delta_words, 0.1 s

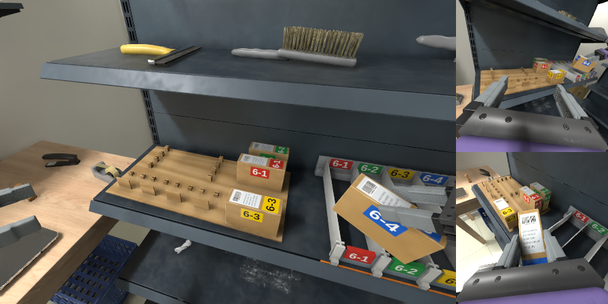R 303 289 257, -46 55 69, 75 -18 64, 47. L -366 297 254, 74 9 66, 67 0 -75, 94. Base. Head 0 34. Camera 1399, 0 57 82, 100 0 0

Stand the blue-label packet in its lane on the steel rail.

R right 53 up 8 near 54 tipnear 3 cw 7 tipleft 2 close 3 L right 0 tipaway 0 B500500500
